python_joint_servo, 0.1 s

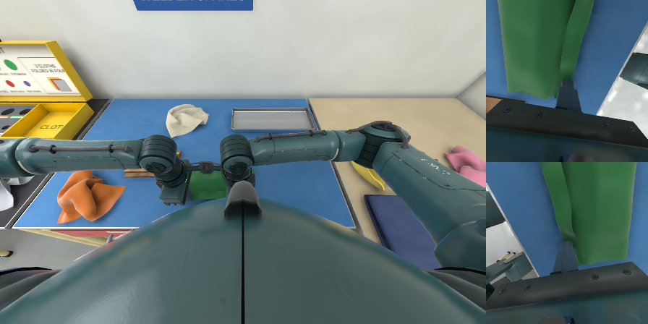R joints 67 14 -91 114 67 -93 10, 302 16 814, 0 1 -100, 100 -1 0, 0. L joints 72 51 -96 133 68 -83 -7, 303 166 814, 1 0 -100, -100 1 -1, 0. Torso joints 357. Base. Head 0 54. Camera 102 0 1275, 58 0 -81, 0 -100 0
right.servo_j([1.173, 0.246, -1.584, 1.984, 1.173, -1.617, 0.170])
right.gripper.move(0.000)
left.servo_j([1.262, 0.898, -1.683, 2.314, 1.179, -1.445, -0.125])
left.gripper.move(0.000)
torso.move(0.357)
base.move(0.000, 0.000, 0.000)
head.move(0.000, 0.948)

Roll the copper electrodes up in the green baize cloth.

right.servo_j([1.167, 0.243, -1.590, 2.007, 1.166, -1.623, 0.195])
left.servo_j([1.254, 0.905, -1.688, 2.341, 1.165, -1.448, -0.104])
